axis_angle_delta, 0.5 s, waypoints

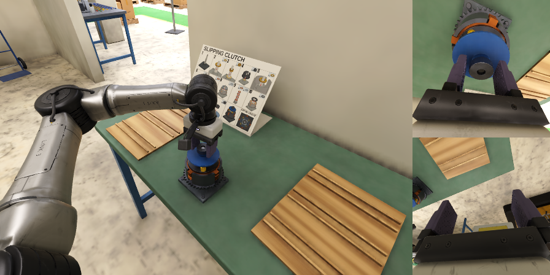R 534 1 392, 0 0 -100, 0 -100 0, 94. L 416 445 162, 0 0 -100, -42 91 0, 47. Base. Camera 204 72 569, 39 65 -65, 86 -52 0

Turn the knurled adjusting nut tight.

right position: 0.0 0.0 0.0
left rotation: 0.00 0.00 1.00 38.7; gripper: 4.5
base: 0.0 0.0 0.0
